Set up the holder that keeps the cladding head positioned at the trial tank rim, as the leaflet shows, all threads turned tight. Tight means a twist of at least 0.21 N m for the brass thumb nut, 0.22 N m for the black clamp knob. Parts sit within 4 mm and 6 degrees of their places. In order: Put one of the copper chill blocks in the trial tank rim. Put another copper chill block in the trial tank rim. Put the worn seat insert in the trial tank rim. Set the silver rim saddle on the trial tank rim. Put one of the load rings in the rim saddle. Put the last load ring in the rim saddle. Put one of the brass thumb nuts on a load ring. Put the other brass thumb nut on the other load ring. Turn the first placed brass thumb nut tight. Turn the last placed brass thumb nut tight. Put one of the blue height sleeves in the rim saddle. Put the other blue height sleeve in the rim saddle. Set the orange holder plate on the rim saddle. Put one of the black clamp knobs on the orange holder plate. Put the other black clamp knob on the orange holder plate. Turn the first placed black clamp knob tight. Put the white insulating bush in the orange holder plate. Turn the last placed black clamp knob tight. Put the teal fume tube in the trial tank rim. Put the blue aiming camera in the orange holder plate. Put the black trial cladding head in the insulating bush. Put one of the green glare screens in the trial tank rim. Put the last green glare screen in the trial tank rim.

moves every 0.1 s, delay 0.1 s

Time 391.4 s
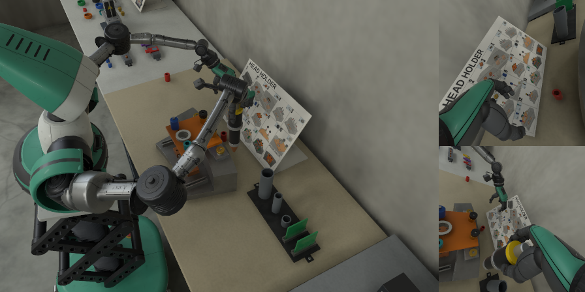C548 R508697470501600499521500598037t516521624i525573625m505573626r490542556l478542551e467673375 L509749553500600500406500535068t515495624i524411626m506412626r490460566l479462559e404690567

R444488526501484500500e500494508
R443489525501484501500e500495509
R444488525501485501500e501495513
R446490524500485501500e501494516
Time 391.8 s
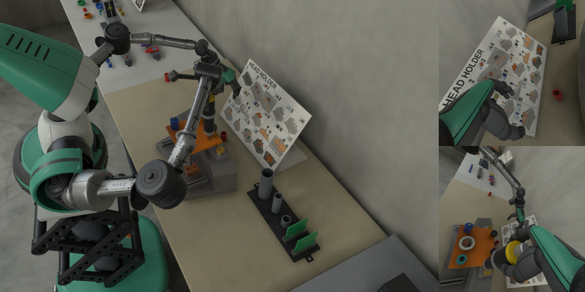C548 R486694480501600500499500600037t516521624i525573625m505573626r490542556l478542551e467671379 L509749553500600500406500535068t515495624i524411626m506412626r490460566l479462559e404690567

R449491523500486500500e501494518
R457498519500488500500e501496516
R467506514500491500500e502502510
R481512508500494501500e502504504
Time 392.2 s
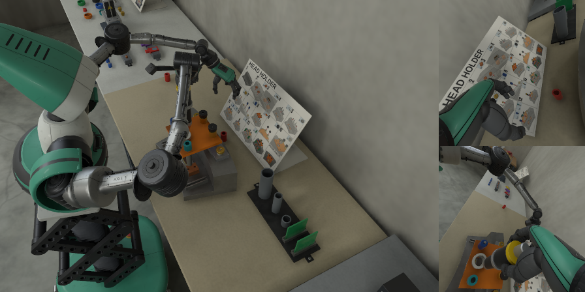C548 R469694488501600500482501598037t516521624i525573625m505573626r490542556l478542551e468670385 L509749554500600500406500535068t515495624i524411626m506412626r490460566l479462559e404690567

R492515503e502505500
R498512500e502506497
R499508499e501504496
R499503499e500501498
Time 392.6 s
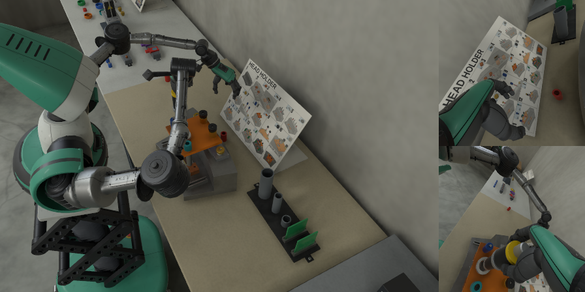C548 R467700489500600500480500598037t516521624i525573625m505573626r490542556l478542551e469672385 L509749553500600500406500535068t515495624i524411626m506412626r490460566l479462559e404690567

R499500500e500500500
Re500500499
hold
hold
